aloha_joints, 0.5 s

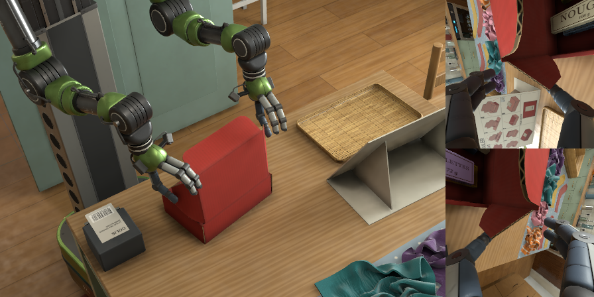R joints -7 12 94 1 -100 -12, 625 -133 210, 68 23 -70, 66 23 72, 80, tips 0 -50 146, 12 47 147, -12 48 147. L joints -2 11 95 1 -101 -17, 625 175 210, 68 -22 -70, -66 23 -72, 80, tips 0 50 146, 12 -48 146, -12 -48 146. Torso joints 792. Base. Camera 1490 -700 1293, -57 46 -68, 68 73 -7
[-0.029, 0.197, 1.650, 0.018, -1.757, -0.293, 0.64, 0.000, 0.050, 0.146, 0.012, -0.048, 0.146, -0.012, -0.048, 0.146, -0.117, 0.203, 1.639, 0.017, -1.748, -0.205, 0.63, 0.000, -0.050, 0.146, 0.012, 0.047, 0.147, -0.012, 0.048, 0.147, 0.792, 0.000, 0.000, 0.000]

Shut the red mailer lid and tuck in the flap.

[-0.113, 0.126, 1.722, 0.039, -1.757, -0.355, 0.63, 0.000, 0.048, 0.146, 0.012, -0.048, 0.146, -0.012, -0.048, 0.146, -0.205, 0.144, 1.697, 0.033, -1.745, -0.274, 0.63, 0.000, -0.049, 0.145, 0.012, 0.048, 0.147, -0.012, 0.048, 0.147, 0.792, 0.000, 0.000, 0.000]
